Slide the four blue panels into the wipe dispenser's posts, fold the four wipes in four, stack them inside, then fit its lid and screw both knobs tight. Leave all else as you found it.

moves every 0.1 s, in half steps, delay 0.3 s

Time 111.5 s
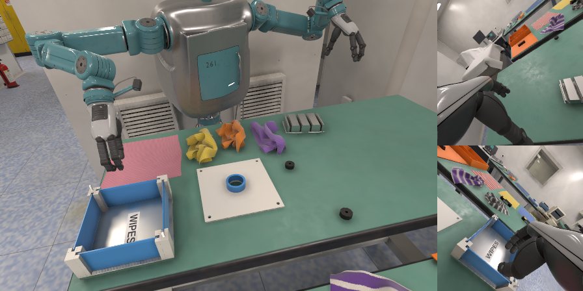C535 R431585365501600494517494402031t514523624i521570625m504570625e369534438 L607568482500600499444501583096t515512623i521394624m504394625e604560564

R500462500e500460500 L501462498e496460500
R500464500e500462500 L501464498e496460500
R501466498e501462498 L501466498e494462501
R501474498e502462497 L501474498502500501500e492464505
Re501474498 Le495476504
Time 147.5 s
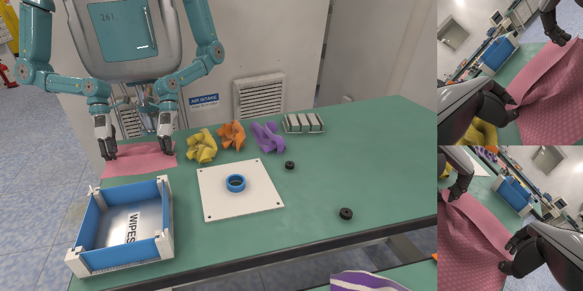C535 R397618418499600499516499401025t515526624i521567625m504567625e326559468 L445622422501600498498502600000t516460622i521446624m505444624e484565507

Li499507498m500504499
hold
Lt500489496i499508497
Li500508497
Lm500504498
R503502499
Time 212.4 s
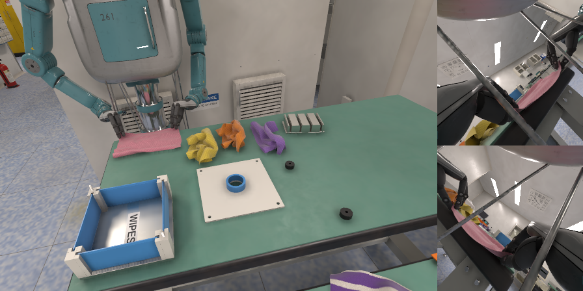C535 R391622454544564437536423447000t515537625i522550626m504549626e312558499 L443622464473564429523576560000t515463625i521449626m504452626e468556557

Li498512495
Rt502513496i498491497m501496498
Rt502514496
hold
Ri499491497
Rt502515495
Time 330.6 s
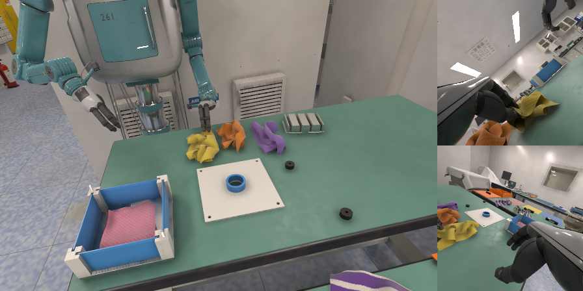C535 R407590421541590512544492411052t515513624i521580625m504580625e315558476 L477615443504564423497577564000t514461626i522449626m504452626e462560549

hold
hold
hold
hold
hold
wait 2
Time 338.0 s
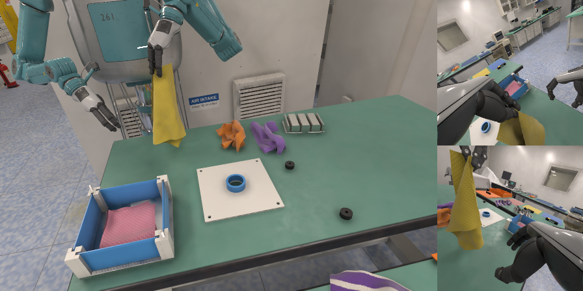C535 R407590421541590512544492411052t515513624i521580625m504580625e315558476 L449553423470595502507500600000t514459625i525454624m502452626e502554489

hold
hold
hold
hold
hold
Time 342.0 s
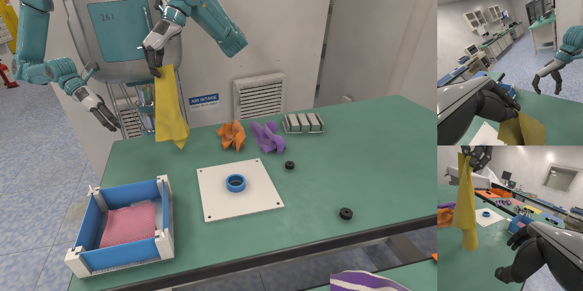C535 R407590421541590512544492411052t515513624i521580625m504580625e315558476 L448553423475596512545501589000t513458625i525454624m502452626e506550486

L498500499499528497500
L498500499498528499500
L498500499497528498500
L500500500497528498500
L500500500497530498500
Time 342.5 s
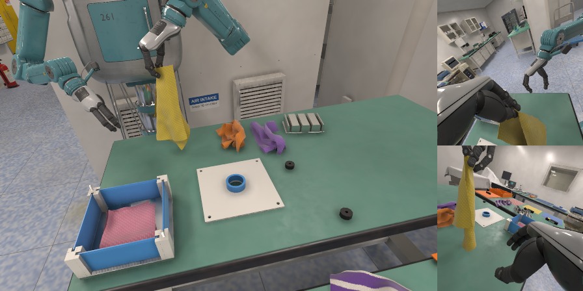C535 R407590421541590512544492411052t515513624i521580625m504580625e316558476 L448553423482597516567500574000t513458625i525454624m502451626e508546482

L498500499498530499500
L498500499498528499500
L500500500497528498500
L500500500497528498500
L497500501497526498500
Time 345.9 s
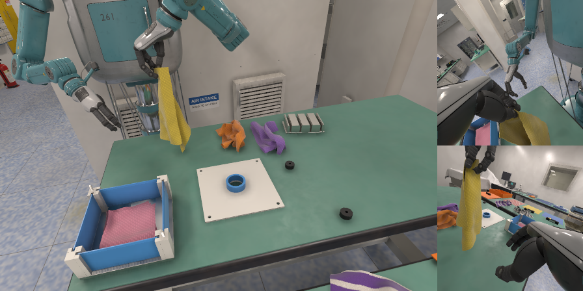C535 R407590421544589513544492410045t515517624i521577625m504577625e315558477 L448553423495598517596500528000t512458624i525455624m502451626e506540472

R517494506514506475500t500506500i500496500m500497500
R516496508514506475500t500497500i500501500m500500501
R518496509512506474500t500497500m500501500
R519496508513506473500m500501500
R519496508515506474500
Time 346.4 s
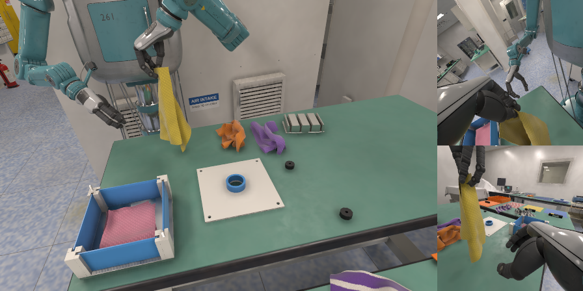C535 R412588423560577519538493408037t515522624i521574625m504574625e316558479 L448553423495598517596500528000t512458624i525455624m502451626e506540472

R519496508514506475500
R521496509514506475500
R521498509513506473500
R524498511513504473500
R526498512510502473500
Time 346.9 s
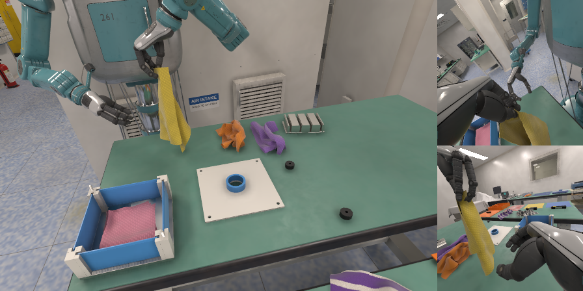C535 R418587425578559524532497405040t515519624i521575625m504575625e316559482 L448553423495598517596500528000t512458624i525455624m502451626e506540472

R533498512508502472500e496490462
R537500512508502472500e490476427
R532504509509502479500
R521508504507502485500
R516504505504500486500
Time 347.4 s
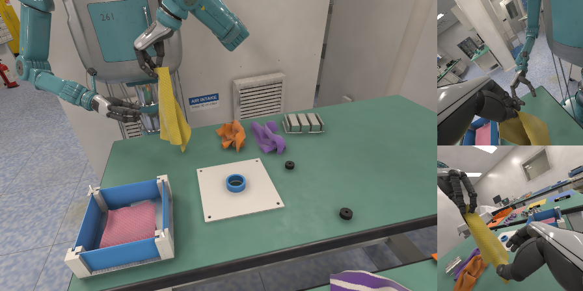C535 R425585428590535526528499404040t515519624i521575625m504575625e316559479 L448553423495598517596500528000t512458624i525455624m502451626e506540472

R511500505503498488500
R510500507503498492500
hold
hold
hold
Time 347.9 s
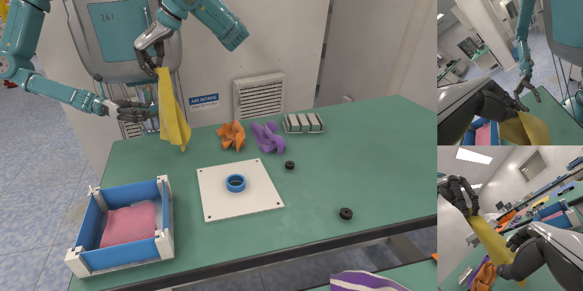C535 R431585430595519527527500404040t515519624i521575625m504575625e316551459 L448553423495598517596500528000t512458624i525455624m502451626e506540472

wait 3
R504500500
R511500502
R518500502
R521502501
R523502501
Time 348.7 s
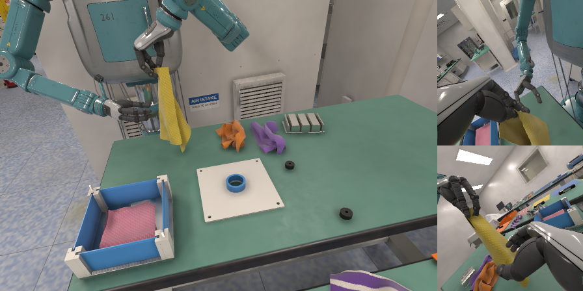C535 R432585430595518527527500404040t515519624i521575625m504575625e317551459 L448553423495598517596500528000t512458624i525455624m502451626e506540472

R522502500
R522500502
R521500504
R523500505
R522502507
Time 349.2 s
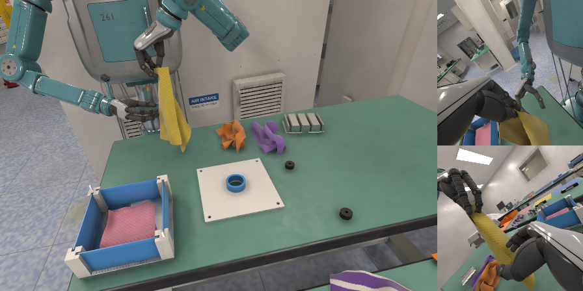C535 R438585430595518527528500404040t515519624i521575625m504575625e322554460 L448553423495598517596500528000t512458624i525455624m502451626e506540472

R521500509
R518500512
R514500511
R509500508
R505500503
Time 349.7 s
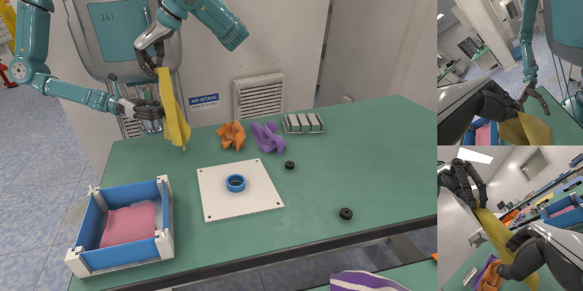C535 R443585432595518527528500404040t515519624i521575625m504575625e327558464 L448553423495598517596500528000t512458624i525455624m502451626e506540472

hold
hold
hold
hold
hold
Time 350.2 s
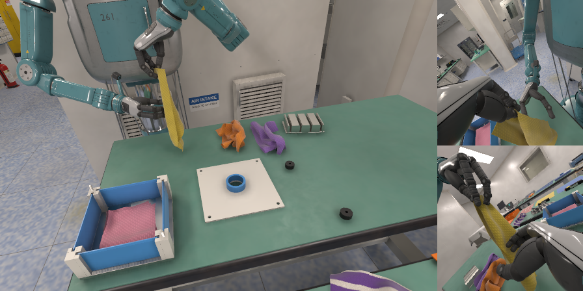C535 R446585434595518527528500404040t515519624i521575625m504575625e329560467 L448553423495598517596500528000t512458624i525455624m502451626e506540472

hold
hold
hold
hold
hold
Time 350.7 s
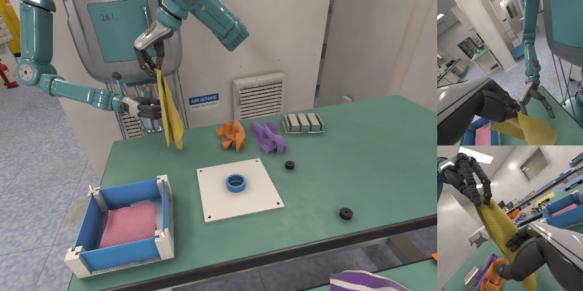C535 R446585434595518527528500404040t515519624i521575625m504575625e329560467 L448553423495598517596500528000t512458624i525455624m502451626e506540472

hold
hold
hold
hold
hold
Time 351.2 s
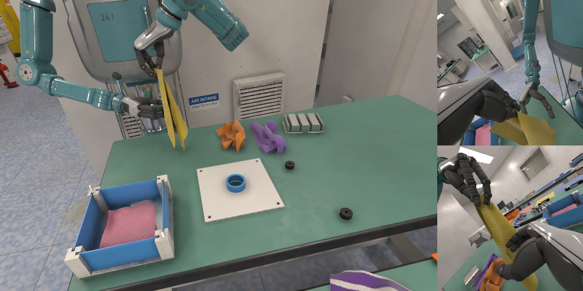C535 R446585434595518527528500404040t515519624i521575625m504575625e329560467 L448553423495598517596500528000t512458624i525455624m502451626e506540472

hold
hold
hold
hold
hold
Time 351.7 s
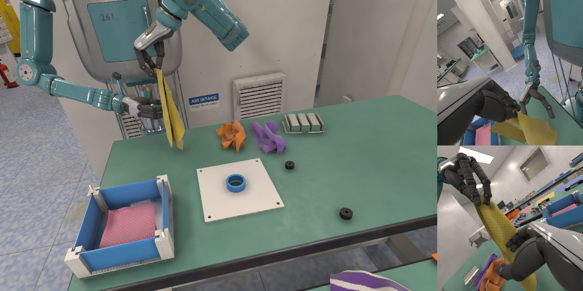C535 R446585434595518527528500404040t515519624i521575625m504575625e329560467 L448553423495598517596500528000t512458624i525455624m502451626e506540472

hold
hold
hold
hold
hold
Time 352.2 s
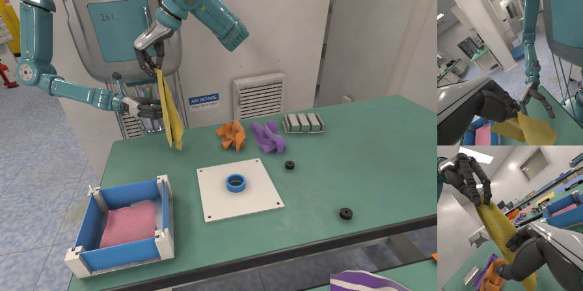C535 R446585434595518527528500404040t515519624i521575625m504575625e329560467 L448553423495598517596500528000t512458624i525455624m502451626e506540472

hold
hold
hold
hold
hold
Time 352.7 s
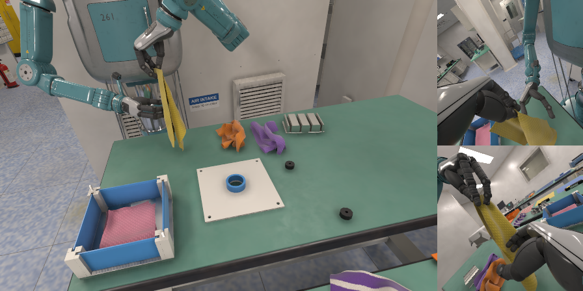C535 R446585434595518527528500404040t515519624i521575625m504575625e329560467 L448553423495598517596500528000t512458624i525455624m502451626e506540472

hold
hold
hold
hold
hold
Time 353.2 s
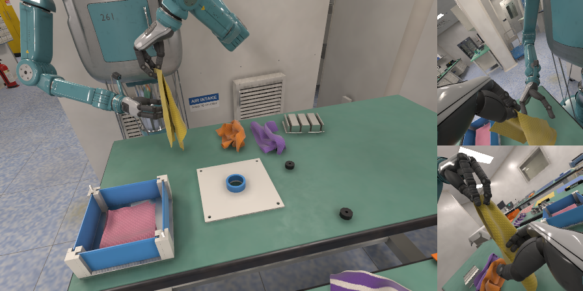C535 R446585434595518527528500404040t515519624i521575625m504575625e329560467 L448553423495598517596500528000t512458624i525455624m502451626e506540472

hold
hold
hold
R503500502501506498500e507508519
R502498504501510498500e512520548
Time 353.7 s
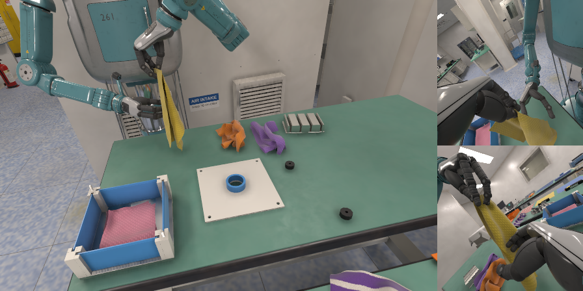C535 R446585434595518527528500404040t515519624i521575625m504575625e329560467 L448553423495598517596500528000t512458624i525455624m502451626e506540472

R503498507498516499500e513520554
R503500507500520500500
R506502506500524500500
R505502508499524502500
R505500508500524500500
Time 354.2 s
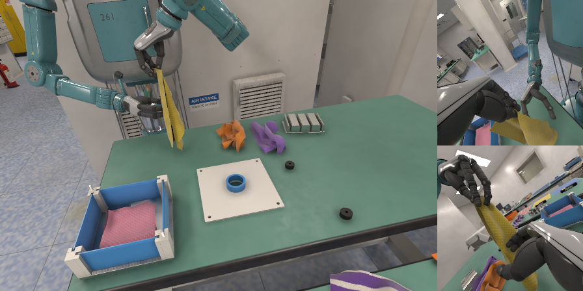C535 R446585434596517521521500402040t515519624i521575625m504575625e330563474 L448553423495598517596500528000t512458624i525455624m502451626e506540472

R506500509500524500500
R508500505500524500500
R507500504500524500500
R505502503500524500500
R505500503500524500500e526506519
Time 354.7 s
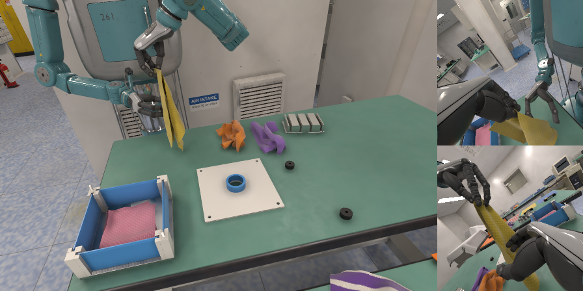C535 R448585435599517500500500400040t515519624i521575625m504575625e334565481 L448553423495598517596500528000t512458624i525455624m502451626e506540472

R506498502500520500500
R506500502500514500500
hold
hold
hold
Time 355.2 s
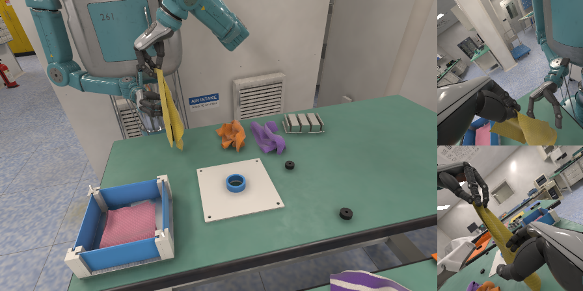C535 R449585435596517479479500402040t515519624i521575625m504575625e341567488 L448553423495598517596500528000t512458624i525455624m502451626e506540472

hold
hold
hold
hold
hold
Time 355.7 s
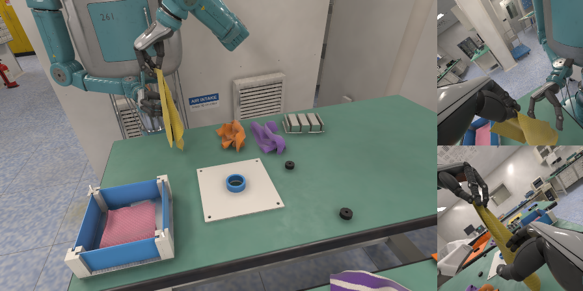C535 R449586435596517476476500403040t515519624i521575625m504575625e342567489 L448553423495598517596500528000t512458624i525455624m502451626e506540472

hold
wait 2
R498500499500502500500t500503500i500498500m500497500
R498500496t500505500i500496500m500495500
Rm500495500
R499500497t500504500i500496500m500495500
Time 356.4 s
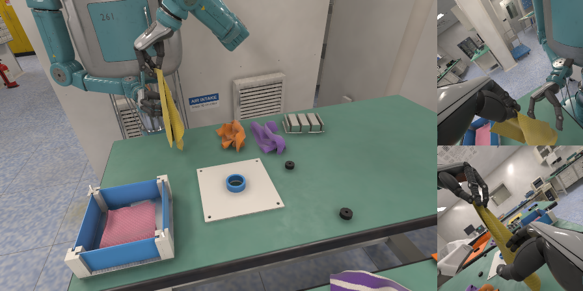C535 R449585435596517476476500403040t515519624i521575625m504575625e342567489 L448553423495598517596500528000t512458624i525455624m502451626e506540472

R498500496t500503500i500496500m500495500
Rt500503500m500495500
R499500497t500503500i500496500m500495500
R499500497t500503500i500496500m500495500
R499500497t500503500i500496500m500495500
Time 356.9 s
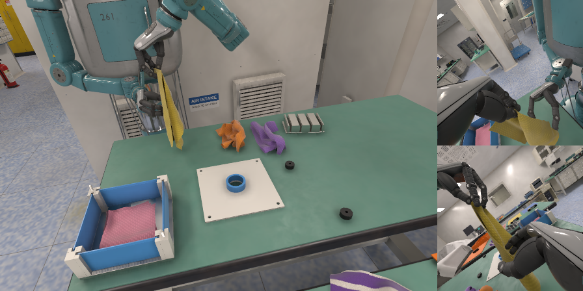C535 R449585434595517475475500403027t515525624i521569625m504567625e342567489 L448553423495598517596500528000t512458624i525455624m502451626e506540472

R499500497t500503500i500496500m500495500
R499500497t500504500i500496500m500495500
R498500496i500496500m500495500
R498500496t500504500i500496500m500495500
R499500497t499504500i500496500m500495500
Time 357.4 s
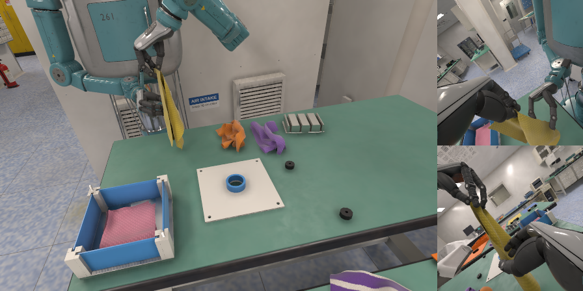C535 R449585433595517475475500403017t516529624i521563625m504559625e342567489 L448553423495598517596500528000t512458624i525455624m502451626e506540472

R499500497t499504500i500496500m500494499
R499500497t500504500i500496500m500494499
Rt500504500i500496500m500495500
Rt500504500i500495500m500496500
Rt500505500i500495500
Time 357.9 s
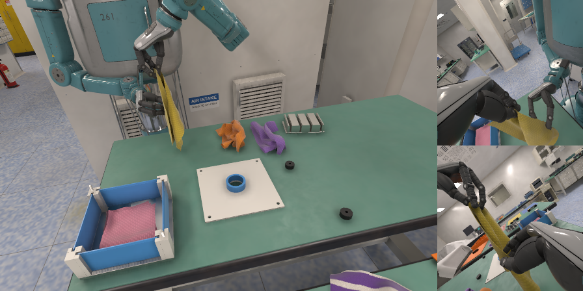C535 R448585433595517475475500403004t515535624i521557625m504551625e342567488 L448553423495598517596500528000t512458624i525455624m502451626e506540472

R500500500t500506500i500494500
Rt500503499i500493498
Rt501508498i500495498m500497499
Rt502516495i499491496m500494497
Rt503524492i499490496m501492496
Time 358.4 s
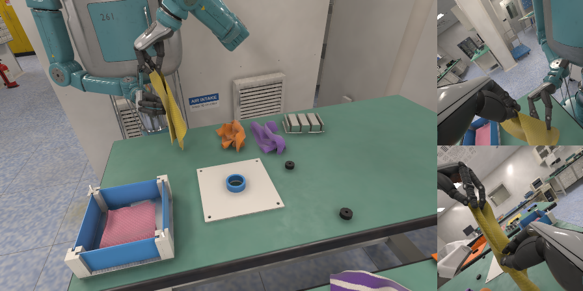C535 R448585432595517476475500403000t515536626i521553627m504549626e342567488 L448553423495598517596500528000t512458624i525455624m502451626e506540472

Rt503526491i499488495
hold
hold
hold
hold
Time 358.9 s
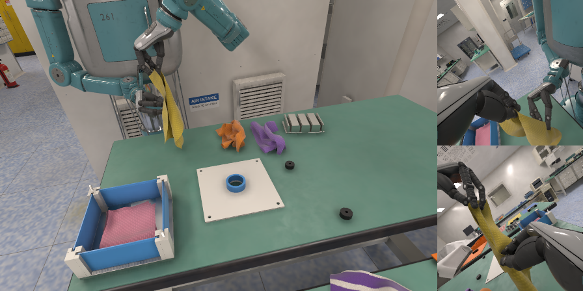C535 R448585432595517476475500403000t515536626i523548625m505548626e342567488 L448553423495598517596500528000t512458624i525455624m502451626e506540472

hold
hold
hold
hold
hold
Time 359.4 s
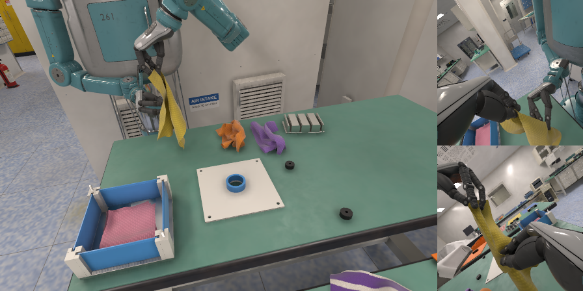C535 R448585432595517475475500403000t515536626i524547625m505549626e342567488 L448553423495598517596500528000t512458624i525455624m502451626e506540472

hold
hold
hold
hold
hold
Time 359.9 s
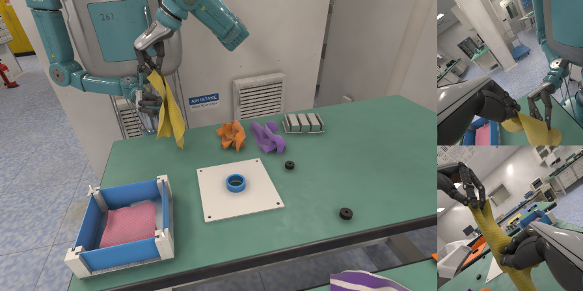C535 R448585432595517476475500403000t515536626i524547625m505549626e342567488 L448553423495598517596500528000t512458624i525455624m502451626e506540472

hold
hold
hold
hold
hold
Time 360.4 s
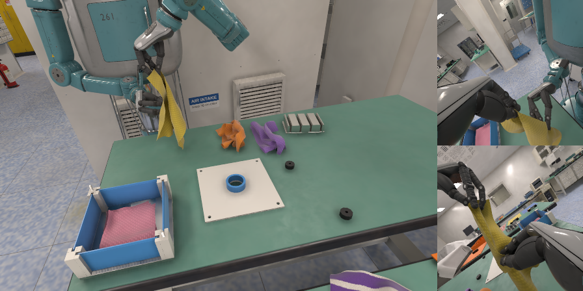C535 R448585432595517476475500403000t515536626i524547625m505549626e342567488 L448553423495598517596500528000t512458624i525455624m502451626e506540472

hold
hold
hold
R498500499500496500500 L500500500500498500500
R494500498500490500500 L500500500500494500500
R489500495502484501500 L499500502502490501500
